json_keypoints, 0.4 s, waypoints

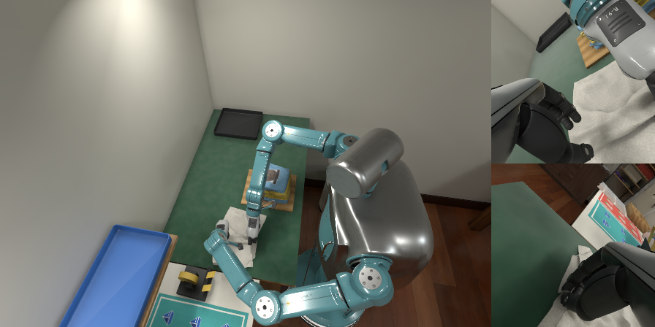R 423 -26 14, 0 2 -100, 14 99 2, 0, tips 16 44 122, 21 56 124, 4 57 124. L 548 -7 68, 1 -4 -100, -15 99 -4, 33, tips 15 -23 125, 21 -71 125, 4 -71 126. Base. Camera 356 466 1195, 10 -61 -78, -99 -9 -5
{"right": {"points": [423.2, -28.7, 134.3, 422.1, -36.1, 14.1, 424.9, -16.3, 14.5], "thumb": [15.8, 43.7, 121.8], "index": [20.8, 56.4, 124.4], "middle": [4.2, 57.1, 123.5]}, "left": {"points": [546.9, -2.6, 188.3, 543.7, 19.3, 67.4, 551.9, -33.4, 69.4], "thumb": [15.0, -22.6, 124.6], "index": [21.3, -70.9, 125.2], "middle": [4.1, -71.1, 125.6]}, "base": [0.0, 0.0, 0.000]}

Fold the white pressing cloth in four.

{"right": {"points": [422.5, -32.9, 151.4, 421.6, -36.6, 31.1, 424.6, -16.9, 32.1], "thumb": [16.8, 54.1, 118.0], "index": [19.9, 46.6, 121.5], "middle": [4.2, 55.2, 123.5]}, "left": {"points": [547.1, -2.9, 188.1, 543.9, 19.1, 67.2, 552.1, -33.6, 69.1], "thumb": [15.1, -22.3, 124.6], "index": [21.3, -70.6, 125.3], "middle": [4.2, -71.1, 125.6]}, "base": [0.0, -0.1, 0.000]}
